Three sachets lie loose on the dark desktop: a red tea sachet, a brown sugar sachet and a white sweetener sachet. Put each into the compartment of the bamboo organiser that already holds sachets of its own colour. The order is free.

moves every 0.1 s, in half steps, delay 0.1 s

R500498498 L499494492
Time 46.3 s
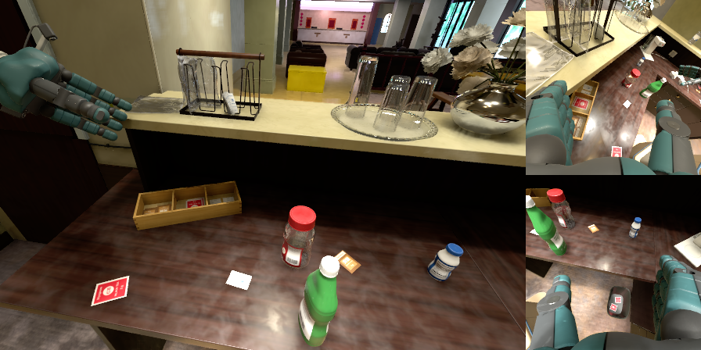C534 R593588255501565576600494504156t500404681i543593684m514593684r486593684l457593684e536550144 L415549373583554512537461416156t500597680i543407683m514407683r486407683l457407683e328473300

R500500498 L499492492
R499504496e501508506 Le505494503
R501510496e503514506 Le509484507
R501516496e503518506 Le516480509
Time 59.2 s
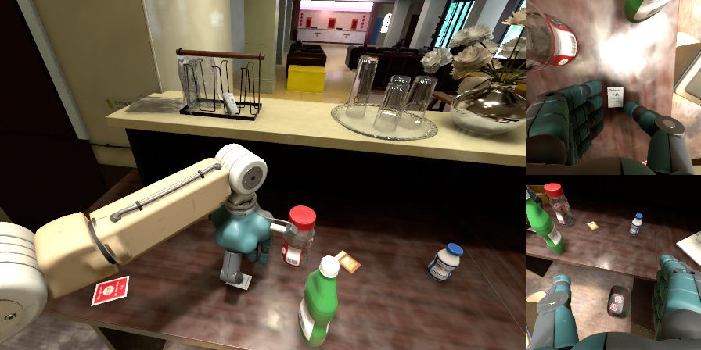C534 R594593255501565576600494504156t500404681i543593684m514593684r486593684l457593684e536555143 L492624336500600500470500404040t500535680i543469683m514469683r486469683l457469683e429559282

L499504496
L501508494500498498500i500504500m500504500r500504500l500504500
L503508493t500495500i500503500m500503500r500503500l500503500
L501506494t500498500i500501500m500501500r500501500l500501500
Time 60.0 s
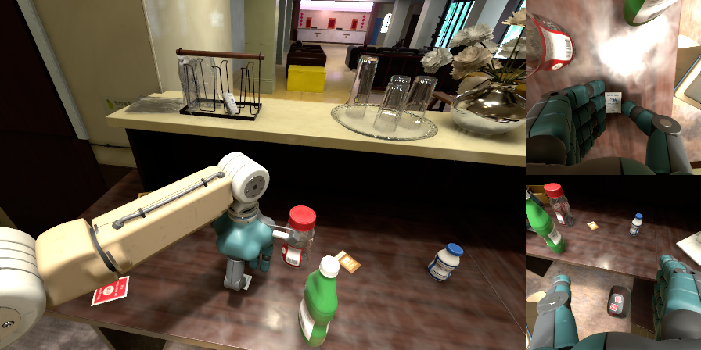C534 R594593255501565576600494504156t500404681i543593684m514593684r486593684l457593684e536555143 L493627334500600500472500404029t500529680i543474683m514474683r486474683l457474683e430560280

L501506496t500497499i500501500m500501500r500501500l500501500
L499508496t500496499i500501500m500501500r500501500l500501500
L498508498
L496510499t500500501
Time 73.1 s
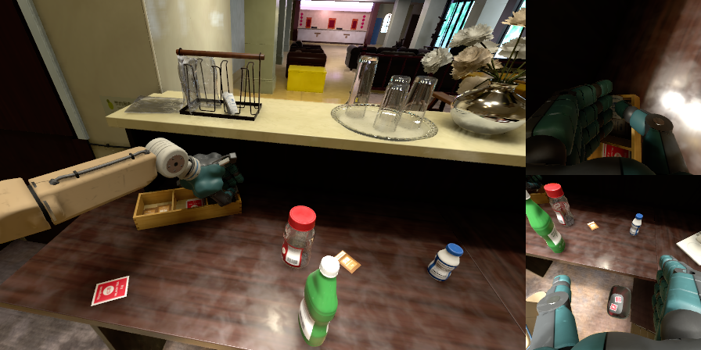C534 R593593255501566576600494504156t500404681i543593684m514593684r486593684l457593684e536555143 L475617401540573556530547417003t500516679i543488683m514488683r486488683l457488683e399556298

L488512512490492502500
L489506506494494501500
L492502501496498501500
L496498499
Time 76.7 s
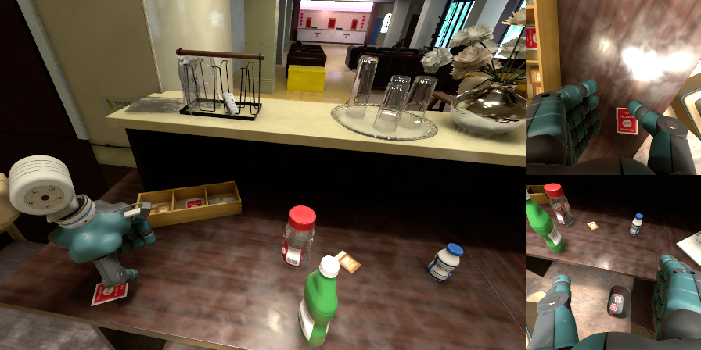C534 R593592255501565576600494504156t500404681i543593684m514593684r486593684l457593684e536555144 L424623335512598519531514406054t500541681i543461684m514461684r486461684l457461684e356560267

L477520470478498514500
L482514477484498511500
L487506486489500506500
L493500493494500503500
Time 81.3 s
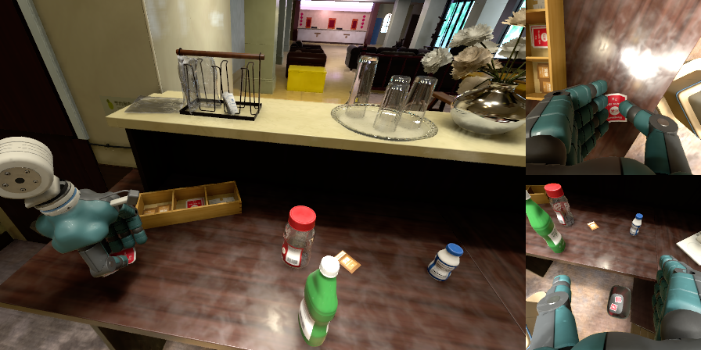C534 R593592255501565576600494504156t500404681i543593684m514593684r486593684l457593684e536555144 L422614337517596522531516406019t500524679i543479683m514479683r486479683l457479683e348554271

L525476561529504477500t500499500
L528480570529504477500
L529482572525506480500
L523486565522504484500
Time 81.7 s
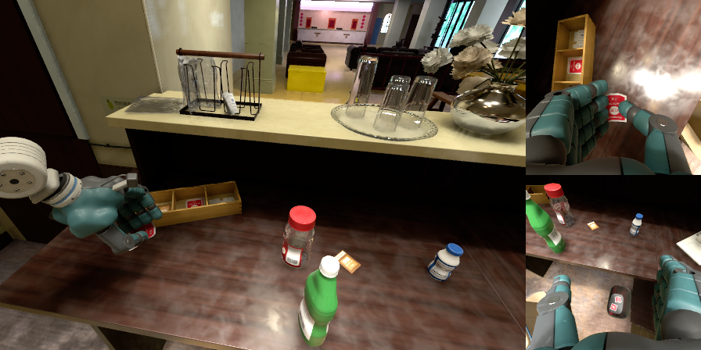C534 R593592255501565576600494504156t500404681i543593684m514593684r486593684l457593684e536555144 L429610351533586539532529410018t500523679i543480683m514480683r486480683l457480683e344550272

L519490552516502489500
L512494534511502492500
L508494521
L502496510504500497500
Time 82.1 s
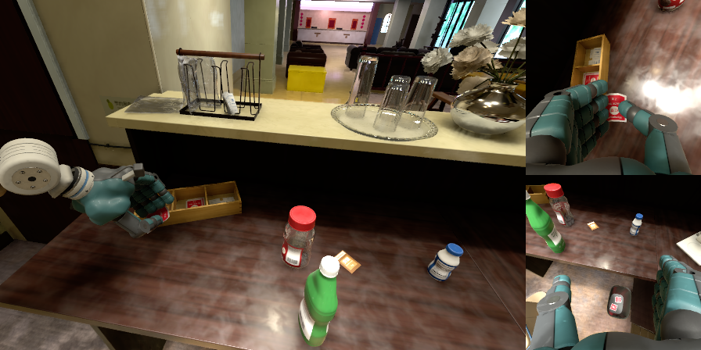C534 R593593255501566576600494504156t500404681i543593684m514593684r486593684l457593684e536555144 L432608362540579546532535412017t500523679i543480683m514480683r486480683l457480683e345550275

hold
hold
hold
L506496511503502495500
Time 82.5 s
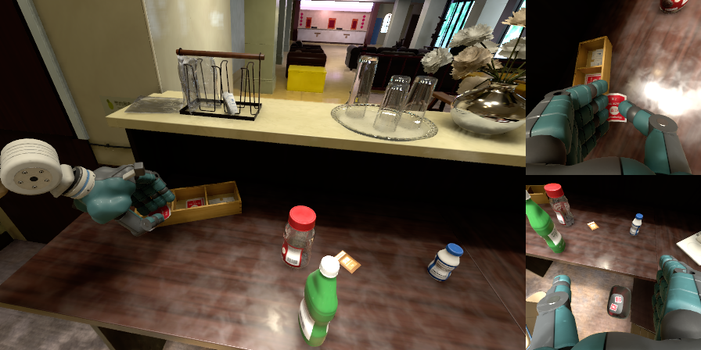C534 R593592255501565576600494504156t500404681i543593684m514593684r486593684l457593684e536555144 L433608363541578547532536412017t500523679i543480683m514480683r486480683l457480683e345550275

L511498531505504491500
L517498552508508486500
L522498567509510484500
L523494573510508486500
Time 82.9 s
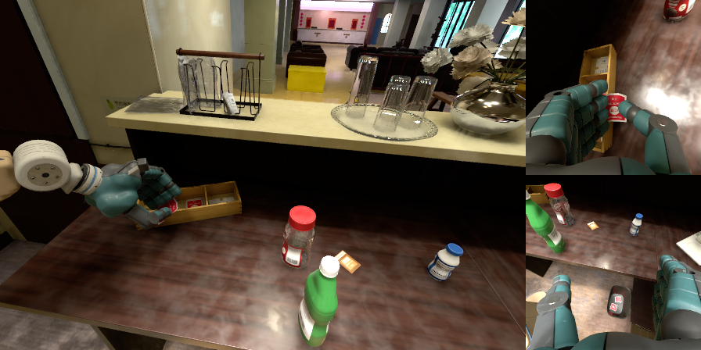C534 R593592255501566576600494504156t500404681i543593684m514593684r486593684l457593684e536555144 L436608371548573548531537412017t500523679i543480683m514480683r486480683l457480683e347550278

L518494572507506491500
L518498568503504493500
L519506562501502496500
L521520553498500498500
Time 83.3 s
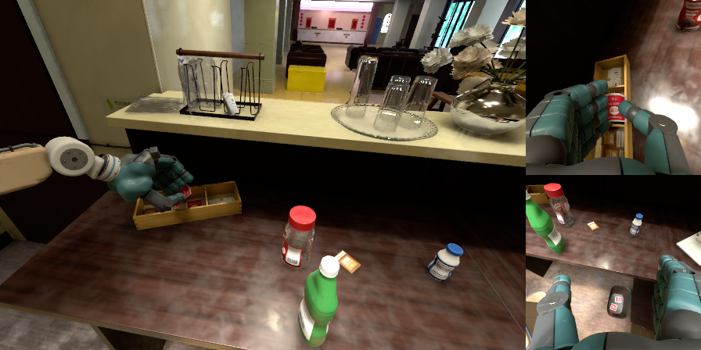C534 R593592255501566575600494504156t500404681i543593684m514593684r486593684l457593684e536555144 L440609387555568548530538412017t500523679i543480683m514480683r486480683l457480683e355550287

L520532547492498501500
L519538537486496502500
L513536528482494503500
L507526519483494505500
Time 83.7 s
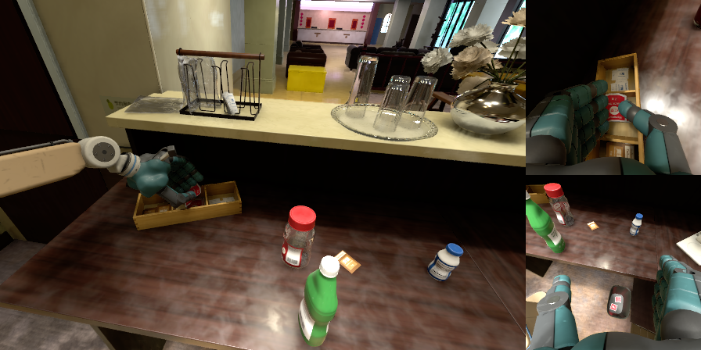C534 R593593255501566575600494504156t500404681i543593684m514593684r486593684l457593684e536555144 L444617397554572544531531410017t500523679i543480683m514480683r486480683l457480683e368551296

L502514514485496505500
L500506510489496504500
L499502506492496501500
hold
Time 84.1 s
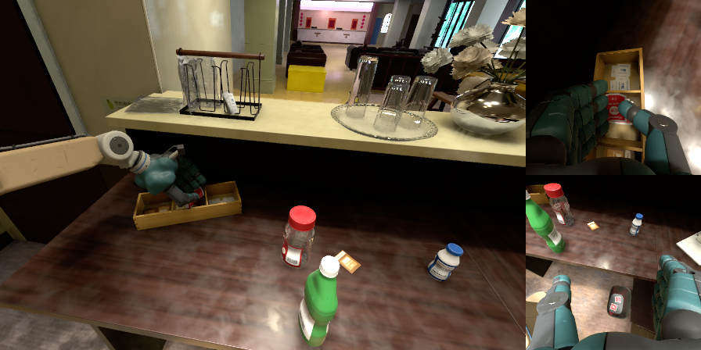C534 R593592255501566576600494504156t500404681i543593684m514593684r486593684l457593684e536555143 L445621400551577537533522408017t500523679i543480683m514480683r486480683l457480683e376549302

hold
Lt500502500i500498500m500498500r500498500l500498500
Lt500506501i500494501m500494501r500494501l500494501
Lt500508501i500492501m500492501r500492501l500492501
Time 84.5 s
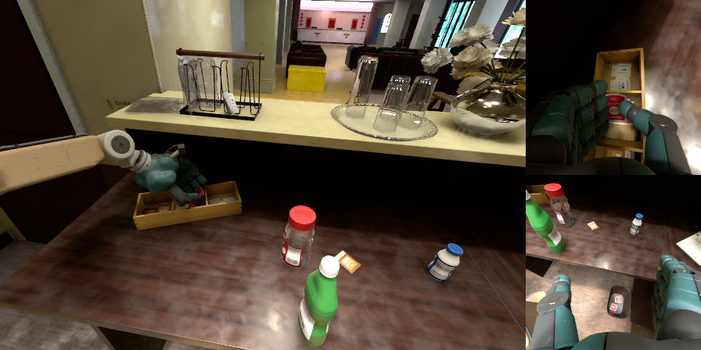C534 R593592255501566576600494504156t500404681i543593684m514593684r486593684l457593684e536555143 L445621400551578537534521408019t500523679i543479683m514479683r486479683l457479683e377549303

Lt500507501
hold
hold
Lt500502500
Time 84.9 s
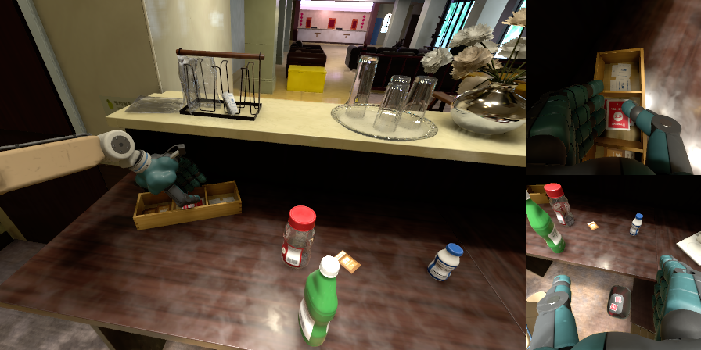C534 R593592255501566576600494504156t500404681i543593684m514593684r486593684l457593684e536555144 L445621400551578537534521408032t500530680i543472684m514472684r486472684l457472684e377549303

hold
hold
hold
L506490489504502499500
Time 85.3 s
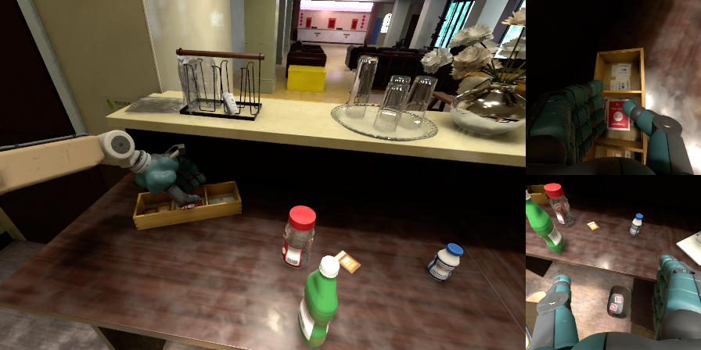C534 R593592255501566576600494504156t500404681i543593684m514593684r486593684l457593684e536555144 L445621400551578537534521408033t500531680i543472684m514472684r486472684l457472684e377549303

L514484477506504497500
L519478468508504497500
L525472465509506494500
L535468457511506494500
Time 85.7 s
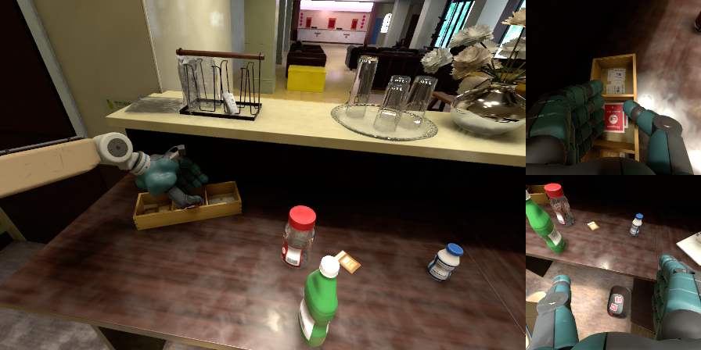C534 R593592255501566576600494504156t500404681i543593684m514593684r486593684l457593684e536555144 L448618396553575539532525408034t500531680i543472684m514472684r486472684l457472684e374551299

L544462448511508492500t500497500i500503500m500503500r500503500l500503500
L557456440511508492500t500495500i500506500m500506500r500506500l500506500
L564450436509508492500
L572448435507508493500t500495500i500505500m500505500r500505500l500505500
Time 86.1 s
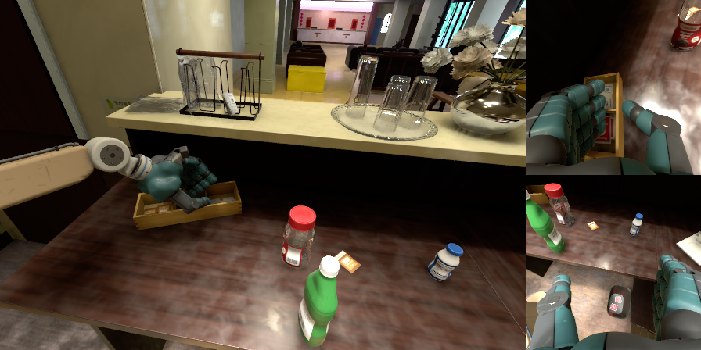C534 R593592255501566576600494504156t500404681i543593684m514593684r486593684l457593684e536555144 L459610385559569542528531409028t500529680i543475684m514475684r486475684l457475684e370555292

L570450437503508495500t500499500i500501500m500501500r500501500l500501500
L575450440501508496500t500496499i500502499m500502499r500502499l500502499
L578450444501506496500t500499500i500501500m500501500r500501500l500501500
L580450446499506496500t500497499i500502499m500502499r500502499l500502499
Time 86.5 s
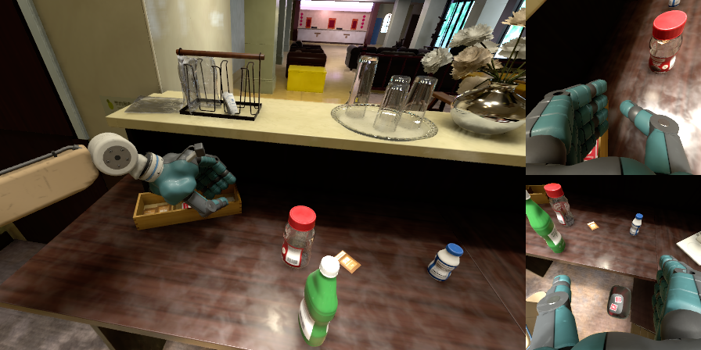C534 R593593255501566576600494504156t500404681i543593684m514593684r486593684l457593684e536555144 L475600372563566541525533409021t500526680i543479683m514479683r486479683l457479683e374560286

L578450448497506496500t500497499
L579448452495504497500t500499500i500499500m500499500r500499500l500499500
L582448456494504499500i500500501m500500501r500500501l500500501
L585448461494504501500t500498499i500501500m500501500r500501500l500501500
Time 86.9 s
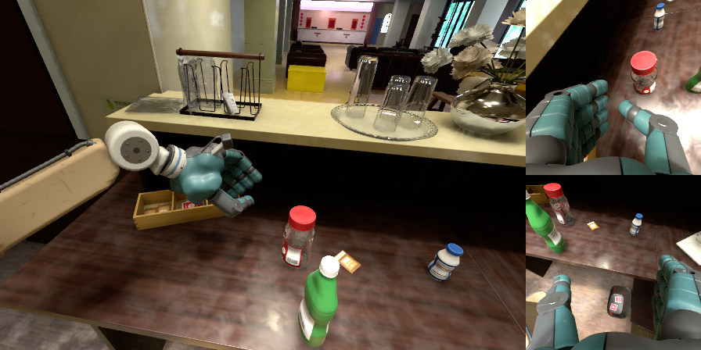C534 R593593255501565576600494504156t500404681i543593684m514593684r486593684l457593684e536555144 L493589361566565538523530408019t500524679i543479683m514479683r486479683l457479683e387564282

L586446467492502501500
L589442473492502501500t500500501i500499500m500499500r500499500l500499500
L588442479490502504500
L586444483489502506500
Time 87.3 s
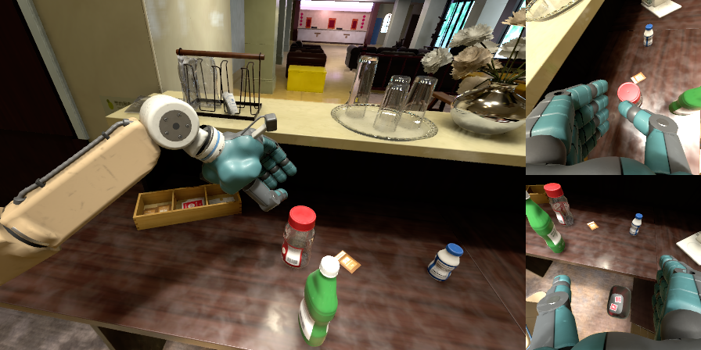C534 R594593255501565576600494504156t500404681i543593684m514593684r486593684l457593684e536555144 L512578355565568533521526406018t500523679i543480683m514480683r486480683l457480683e407564283

L589442485489500506500
L589444487489500508500
L589444489490500510500
L589442489488498512500
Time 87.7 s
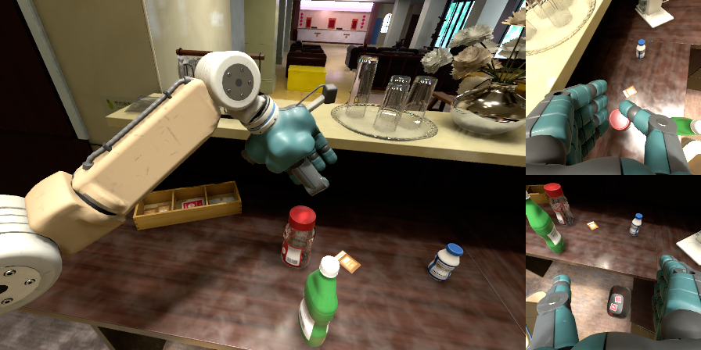C534 R594593255501565576600494504156t500404681i543593684m514593684r486593684l457593684e536555143 L532567352561574527519519404020t500524680i543479683m514479683r486479683l457479683e429556288

L589440489488496514500
L589440487489496518500
L585440485489496520500
L576442483489496520500
